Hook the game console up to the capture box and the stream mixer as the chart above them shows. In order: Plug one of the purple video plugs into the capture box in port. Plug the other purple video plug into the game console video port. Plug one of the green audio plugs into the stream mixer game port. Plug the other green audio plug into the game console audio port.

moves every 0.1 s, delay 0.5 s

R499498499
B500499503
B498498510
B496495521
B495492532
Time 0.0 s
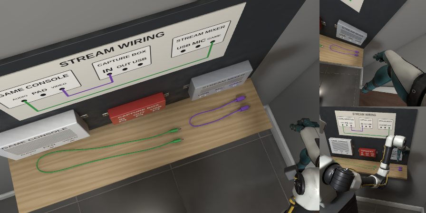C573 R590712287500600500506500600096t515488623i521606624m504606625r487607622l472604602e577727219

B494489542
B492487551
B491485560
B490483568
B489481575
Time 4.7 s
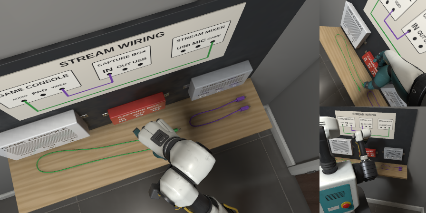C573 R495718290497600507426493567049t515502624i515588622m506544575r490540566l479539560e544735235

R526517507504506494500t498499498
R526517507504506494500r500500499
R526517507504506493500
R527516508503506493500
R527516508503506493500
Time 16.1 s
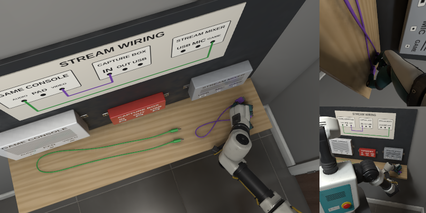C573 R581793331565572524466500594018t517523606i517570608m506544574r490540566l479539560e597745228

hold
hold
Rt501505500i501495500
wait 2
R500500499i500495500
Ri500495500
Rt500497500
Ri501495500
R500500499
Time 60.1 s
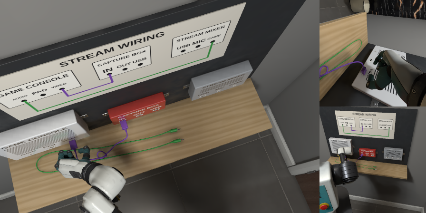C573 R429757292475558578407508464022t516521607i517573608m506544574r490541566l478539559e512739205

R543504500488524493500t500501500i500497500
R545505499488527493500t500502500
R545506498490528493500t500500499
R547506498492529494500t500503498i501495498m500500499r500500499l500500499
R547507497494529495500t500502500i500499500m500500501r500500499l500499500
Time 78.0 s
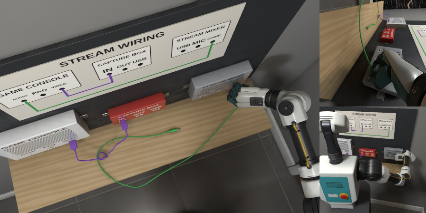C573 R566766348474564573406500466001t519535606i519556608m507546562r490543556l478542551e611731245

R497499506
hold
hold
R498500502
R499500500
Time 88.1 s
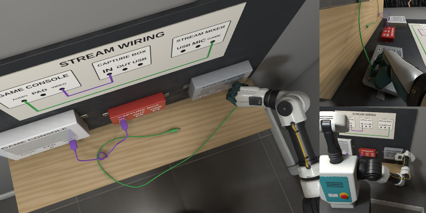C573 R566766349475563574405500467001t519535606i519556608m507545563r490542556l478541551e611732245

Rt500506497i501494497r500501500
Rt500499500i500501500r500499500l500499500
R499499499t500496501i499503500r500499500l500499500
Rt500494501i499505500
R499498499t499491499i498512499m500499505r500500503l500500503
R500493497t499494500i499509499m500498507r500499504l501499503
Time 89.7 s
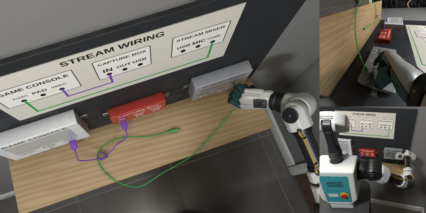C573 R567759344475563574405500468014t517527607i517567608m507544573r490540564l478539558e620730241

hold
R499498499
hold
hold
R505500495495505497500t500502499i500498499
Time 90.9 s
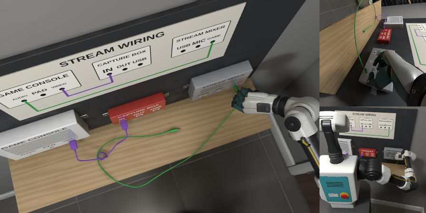C573 R571759340482568571404502474010t517529606i518565607m507544574r490540565l479539559e625728238

R524509489490527491500
R525509489492528491500
R525509489495528491500
R525510489497529491500
R525510490499529492500
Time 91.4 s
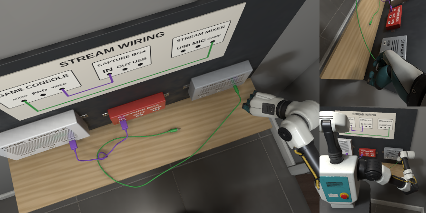C573 R585763334517585550401514509010t518529606i518564608m506544574r490540566l479539559e626730236

R525510490500529492500
R526510489503529492500
R526510489505528492500
R526510488508528491500
R526510489510527492500
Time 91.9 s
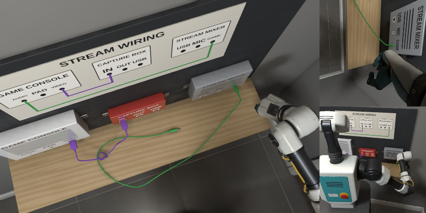C573 R599769328547585524419531550010t517529607i517565608m506544574r490540566l478539559e622735233

R527511488512527492500
R528510488514525492500
R527511487516524492500
R526509488517522492500
R523508489516518493500
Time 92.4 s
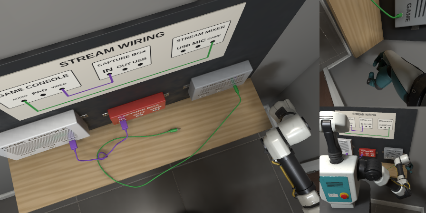C573 R612774322563577501457534584010t517529607i517565608m506544574r490540566l478539559e618741228

R519506490514514495500
R511503494509508497500
hold
R499499500501501499500
hold
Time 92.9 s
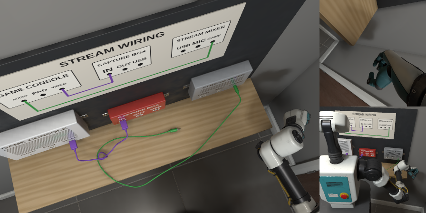C573 R626780316570570490500514599010t517529607i517565608m506544574r490540566l478539559e617745221

hold
hold
B500503502
B501511508
B502523516
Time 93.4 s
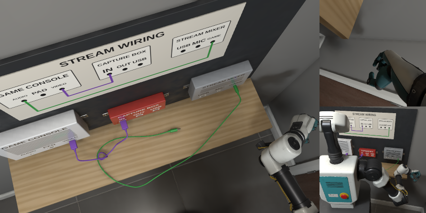C573 R632782313572568490514500599010t517529607i517565608m506544574r490540566l478539559e617746218

R496496498 B504536525
B505547533
B505557540
B505563545
B505567548
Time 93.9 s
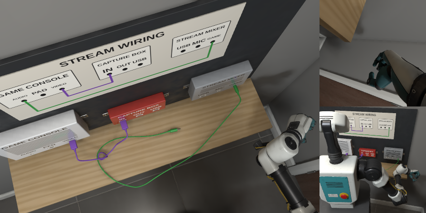C573 R628782314572569490513500599010t517529607i517565608m506544574r490540566l478539559e615746218

B505568549
B504568548
B504565546
B504558541
B505550536
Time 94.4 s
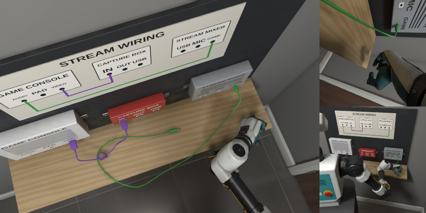C573 R582781312573568500500500600010t517529607i517565608m506544574r490540566l478539559e586746216

B504539528
B503527520
B501515511
hold
hold
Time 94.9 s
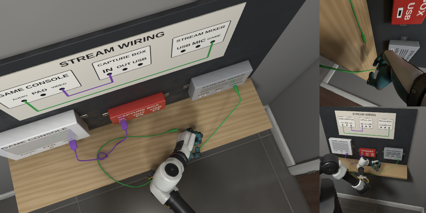C573 R530781301572568512484500599010t517529607i517565608m506544574r490540566l478539559e548746207

hold
hold
hold
hold
hold
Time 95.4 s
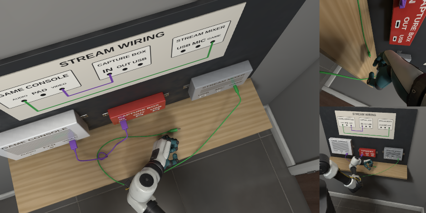C573 R514782297572568515479500598010t517529607i517565608m506544574r490540566l478539559e534746203

hold
hold
hold
R499498501
R496497509500499500500
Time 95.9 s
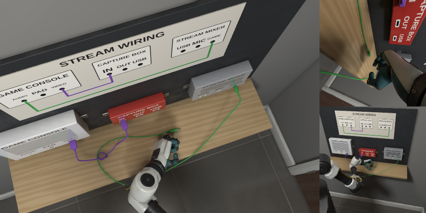C573 R514781297572568515479500598010t517529607i517565608m506544574r490540566l478539559e534746203

R492497520500497500500
R489500528500496500500
R489504530
R490507526
R492507519501499500500
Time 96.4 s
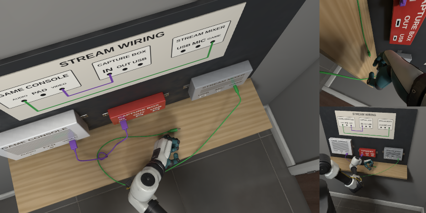C573 R514782297572568515479500598010t517529607i517565608m506544574r490540566l478539559e534746203

R496504509
hold
hold
hold
R504504504500501500500
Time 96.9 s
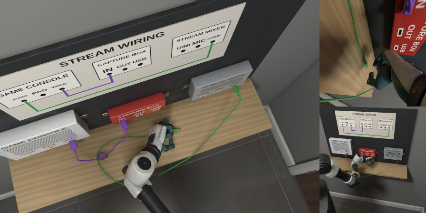C573 R510784311571568517476501597010t517529607i517565608m506544574r490540566l478539559e523745209

R508510509
R508514511500502500500
R506514509
R502512505
R500508501
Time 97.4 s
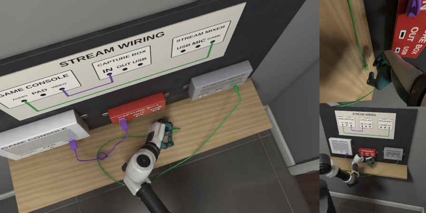C573 R509785313571568519475500597010t517529607i517565608m506544574r490540566l478539559e520745211

R499503499
R500500499
hold
hold
Rt501505500i501495500
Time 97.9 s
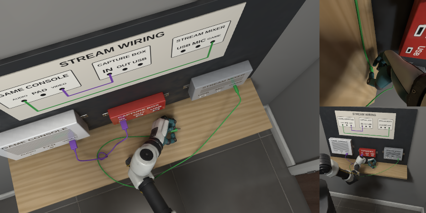C573 R512792317571568517477500597010t517529607i517565608m506544574r490540566l478539559e516743213

hold
Ri501495500
Rt500502500i500495500
Rt500502500i500495500
Ri501495500
Rt500499499i500499499
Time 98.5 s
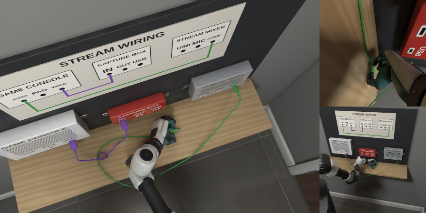C573 R512793317571568517477500597009t517529607i518564608m506544574r490540566l478539559e515743213

Rt501502498i501496498m500500499r500500498l500500499
Rt501505497i501494496m500500497r500500497l501500497
Rt501507497
Rt500507497i501492497m500500497r500500497l501501497
Rt500508497m500500497r500500497l501501498
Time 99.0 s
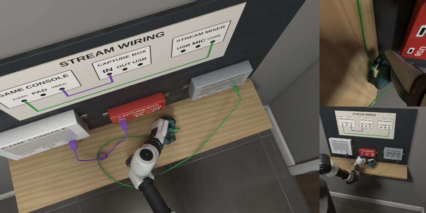C573 R512793317571568517477500597002t517534607i518558609m506544574r490540566l478539559e515743214

Rm500500497l500500498
Rt501508496m500500497r500500497l500500498
hold
Ri502492495m500500497r500501497l500501498
hold
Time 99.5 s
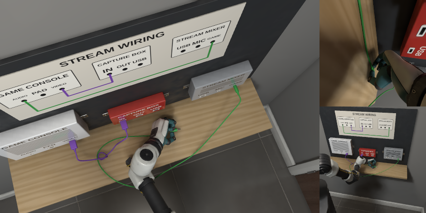C573 R512793317571568517477500597001t518534606i518557608m506544571r490540563l479539556e515743213

Rm500500497r500501498l500501498
hold
hold
R500495498t501513493i502488492m500501500r499502499
R501490496t502520488i503482487
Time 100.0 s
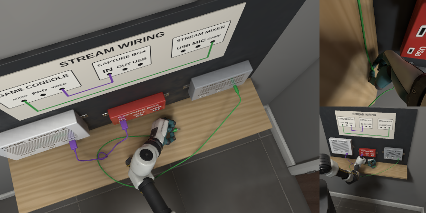C573 R512793317571568517477500597001t518534606i518557608m507544567r490540559l479540553e515743214

R503483491t502519489m500501499l500501500
R505481483t502515491i503486491r500501499l500501499
R503482471499498501500t501510494i502490494m500501498
R500484460496496501500t501512493i502489493
R489487451493492501500t501514492i502487491
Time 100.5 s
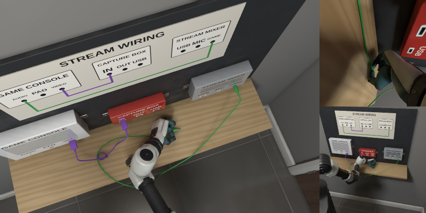C573 R512792317571568517477500597001t518534606i519556608m507544564r490542557l478541551e515743213

R478489449491488501500t502516491i502485490
R469491451490485502500t502517490i501483488m500499501
R464492454489483502500t503519488i504481486
R461493459489482502500t503521487
R459493463490481502500
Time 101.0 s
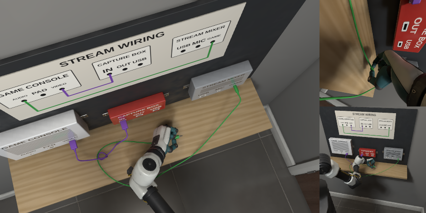C573 R514785307570569518474501597001t518534606i520556608m507546562r490543556l478542550e529745207

R458493468492481502500
R456493473494481503500
R454493479495481503500
R453493484495480503500t501519488i504482488
R452492487496479503500t501518488i504483488
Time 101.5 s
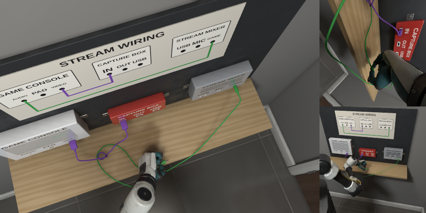C573 R499781284563574524450515585001t518534607i518556608m507545563r490543556l478542550e536749196

R452492488498479503500t501515491i503486491m500501499
R453493488499480504500t501517489i503484489
R453492488500480504500t502519488i504482488
R454490488501480504500t502521486i504481486m500500501
R453488489502480504500
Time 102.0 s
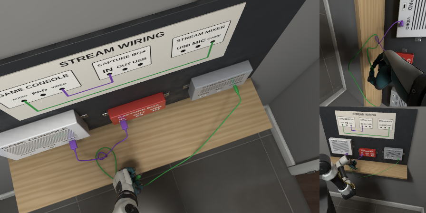C573 R477779272550579534425521562001t519534607i518556608m507545563r490543556l478542550e525755188

R450484494503480505500
R449480499504480505500
R448478503505480505500
R447477506505481505500
R447478508506481505500
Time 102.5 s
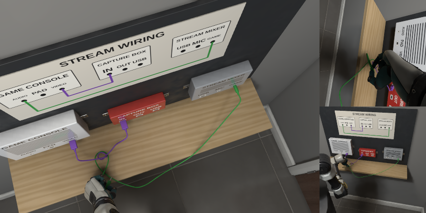C573 R453775267531582548407517532002t518534607i519556608m507546562r490543556l478542550e509758183

R447477509507482506500
R448478509508482506500
R450478509508483507500
R456481510507485506500
R466485509506489505500
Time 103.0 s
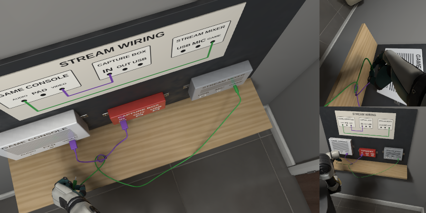C573 R427767267507580560400509500002t518534607i519556608m507546563r490543556l478542550e492755184

R479490506504493503500
hold
Rt501517489i503484489m500500499
Rt500513492i502488492m500500498r500501499
Rt500510494i502491494m500500499
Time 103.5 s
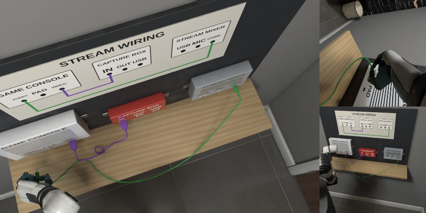C573 R401756273481571568404501471002t518534607i519556608m507546563r490543556l478542550e478748192

hold
Rt501509496r500499500
hold
hold
R500503501
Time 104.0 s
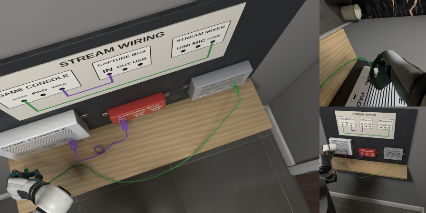C573 R395754275475568569406500466001t518535607i520556608m507546562r490544555l478542550e475746194

R500510506
R500519511
R500524514
R500523514t502509495i500490494m500500501
R499517513
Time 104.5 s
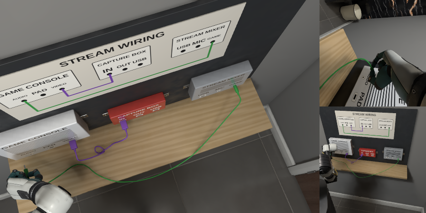C573 R395754275475568569406500466001t517535606i521556608m507546562r490543555l478542550e475746194

R499509510t503509495
R498503506
R498498504
R498497503t501510495i502491495
R499498503500501500500
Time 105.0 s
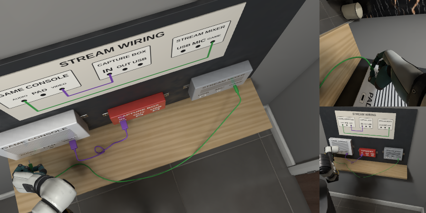C573 R395764281475568569406500466001t517535606i520557608m507546562r490543555l478542550e477746198

R499499502
R499498502
R499497503
R499497503
Rt501511494i501490494
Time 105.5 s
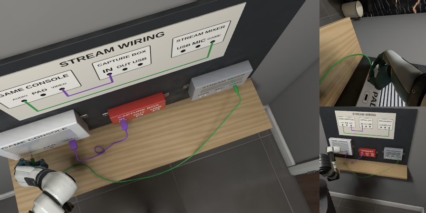C573 R394766285475568569406500466002t519534606i519556608m507546563r490543555l478542550e476744201

Rt501513493i502488492
Rt501515491i503486491
Rt501517490i503484490
R500498501t501520488i504482488
R500498502502500501500t501521487i504481487
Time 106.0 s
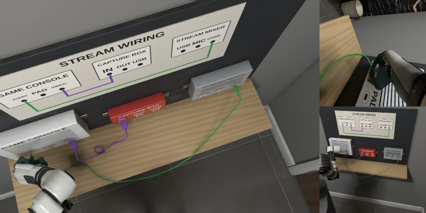C573 R394766286475568569406500466002t519534606i519556608m507546563r490543555l478542550e476743202

R500498503504500501500t502522487i504480486
R500498504505500502500
R499498504505500501500
R499497504504500501500
R498497505
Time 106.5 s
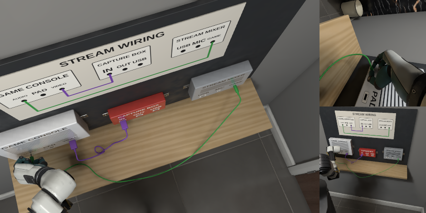C573 R394766286475568569406500466002t519534606i519556608m507546563r490543555l478542550e476742202

R499498505
R499498506
R499497506
R498496507
R498497507
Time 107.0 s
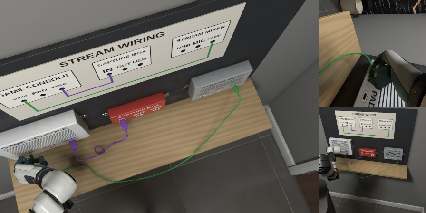C573 R393766287474564573406500466001t519534607i519556608m507546563r490543555l478542550e476743201

R498499507
R499498506
R499497507
R498498507
hold
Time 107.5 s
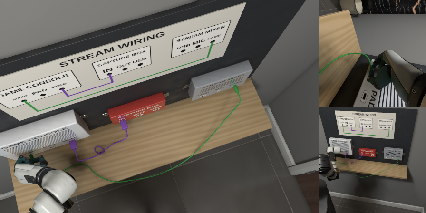C573 R393766288474563573406500466001t520535606i519556608m507546563r490543555l478542550e476743202

hold
Rt500521487
hold
hold
R499499502t499515492i503485491
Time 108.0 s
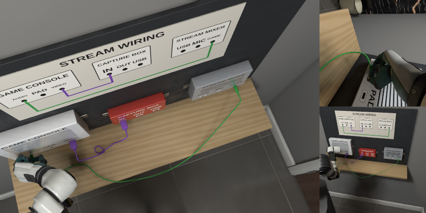C573 R393765289474563573406500466001t520535606i519556608m507546563r490543555l478542550e476742202

R500499500t500505498i501495498
Rt500499500i500501500
R500500499t501496501i500504500
R501500497t501494502i499507500r500500501
R501501494500501500500t499492501i499509500m500499505r500499502l500499501
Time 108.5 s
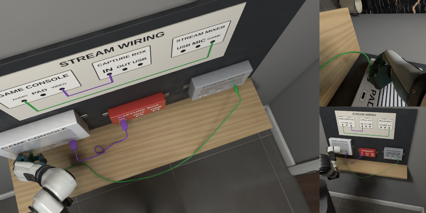C573 R393765289474563573406500466001t520535606i519556608m507546563r490543555l478542550e475742203

R502500493t498497500i499506500m500498507r500498506l501498505
R501500493500502500500t498499499m500498507r500499504l501497505
R501499495m500500506r500499506l501498506
Rt499501499m500500505r500499505
Ri500499500r500499505l500500503
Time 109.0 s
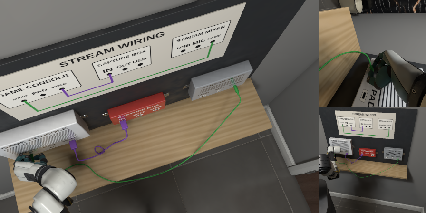C573 R393766289474563573406500466008t520531608i518561608m507546563r490543556l478542550e476743202

Rr500500502
Rr500500501l500500502
Rt500505500i501495500
hold
Ri501495500
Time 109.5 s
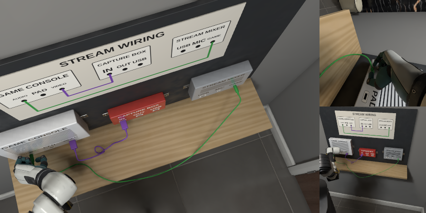C573 R394766288475563574405500468011t518529607i518566608m507544573r490540564l479539558e476744200

Ri500495500
Rt500497500i500495500
Ri500495500
Rt500503498i501496498
Rt501512494i502490493m500500498r500500498l501501498
Rt502520490i504484488m500500497r500500497
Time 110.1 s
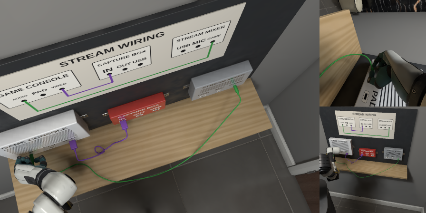C573 R394767288475563574405500468004t518533607i519560608m507543574r490540566l478539560e476744200

Rt502520488i504482486m500500497l501500497
Rt503521488i505480486m500500497r500500497l500500497
Ri505480485m500500497r500500497
Rm500500497r500500497l500500498
Rm500500497r500500497l501501498
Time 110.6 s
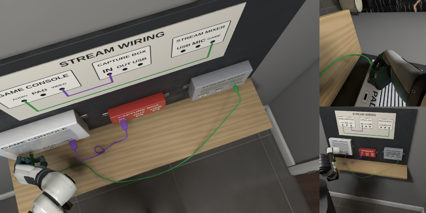C573 R393767287475563574405500468002t518533606i519556608m507544574r490540565l479539559e476744200

hold
Rm500500497r500501497l500501498
hold
Rm500500497l500500498
hold
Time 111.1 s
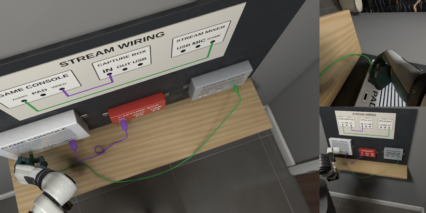C573 R394766287475563574405500468001t518534606i518556609m507544568r490540560l479540555e476744200

Rm500501498r499501499l500501499
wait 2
R500498501i505479484r500502499
R499497503
R498497504
R498497505
R499498506
R499499506
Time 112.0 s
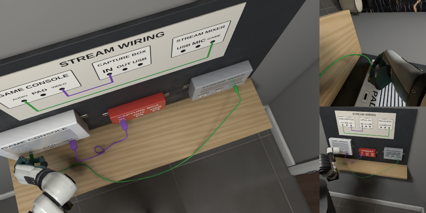C573 R394766287475563574405500468001t518534606i518556609m507545563r490542556l478542551e476744200

R499498506
R498497506
R498497507
R497499507t500521487i504480486
R498499507
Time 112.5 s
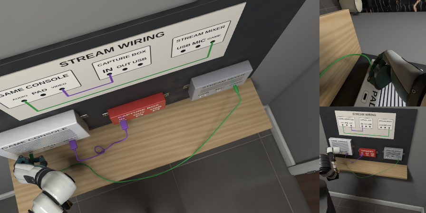C573 R393766288475563573405500468001t519534606i519556608m507545563r490543556l478542551e476743201

R498498508
hold
hold
R498499508
hold
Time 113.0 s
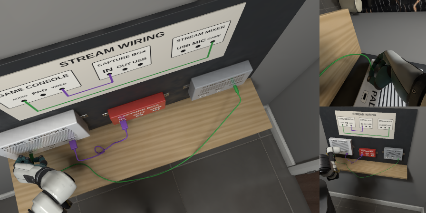C573 R393766288475563573405500468001t520534606i519556608m507545563r490543556l478542551e475743201

hold
R498498506
R498497505
hold
R497499505
R497501506
R498502507
